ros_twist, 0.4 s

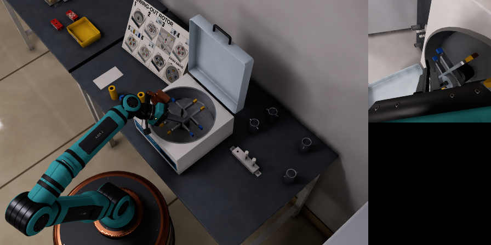R 455 -86 194, 61 -64 -48, -34 34 -88, 5. Base. Camera -119 -803 1709, 33 39 -86, 71 -70 -5

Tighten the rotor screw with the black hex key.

twist: {linear: {x: -0.005, y: 0.005, z: -0.002}, angular: {x: 0.00, y: 0.00, z: 0.00}}
gripper: {position: 0.000}
cmd_vel: {linear: {x: 0.000, y: 0.000}, angular: {z: 0.000}}
